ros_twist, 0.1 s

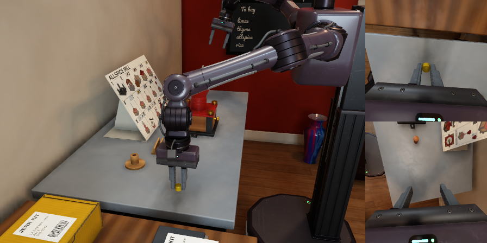R 478 -294 303, 24 20 -95, 97 -5 24, 64. L 486 590 47, 0 0 -100, 100 -2 0, 19. Base. Camera 320 1282 553, 20 -90 -40, -98 -21 -1

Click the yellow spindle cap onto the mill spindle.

right_twist: {linear: {x: 0.000, y: 0.000, z: 0.000}, angular: {x: 0.00, y: 0.00, z: 0.00}}
right_gripper: {position: 0.064}
left_twist: {linear: {x: 0.006, y: -0.198, z: 0.141}, angular: {x: 0.00, y: 0.00, z: 0.00}}
left_gripper: {position: 0.000}
cmd_vel: {linear: {x: 0.000, y: 0.000}, angular: {z: 0.00}}
